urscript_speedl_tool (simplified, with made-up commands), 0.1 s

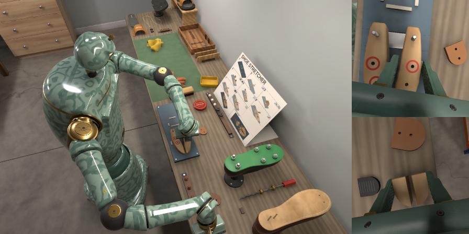R 90 982 212, 14 91 -38, -94 1 -33, 55. L 8 971 717, -6 91 41, 99 -1 15, 42. Base. Camera 1015, -3 75 66, 100 4 0

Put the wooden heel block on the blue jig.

right: speedl(in_tool([0.033, -0.005, -0.062, 0.00, 0.00, 0.00]), a=5)
right: rq_move(151)
left: speedl(in_tool([0.033, -0.002, -0.066, 0.00, 0.00, 0.00]), a=5)
left: rq_move(157)
set_base([0.000, 0.000, 0.00])
